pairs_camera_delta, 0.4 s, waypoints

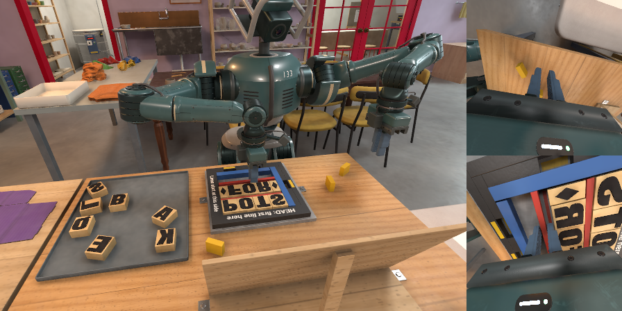R 60 71 776, 3 87 50, 15 49 -86, 14. L 417 -17 745, 3 87 50, 15 49 -86, 14. Base. Camera 482, -2 -87 -50

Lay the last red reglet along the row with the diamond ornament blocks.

R: position x=-1 y=-11 z=-6 rotation rx=+0.0 ry=-0.1 rz=+0.2 grip=+10 | L: position x=+0 y=+0 z=+0 rotation rx=-0.1 ry=-0.4 rz=+0.8 | base forward=+0 left=+0 turn_left=+0.0
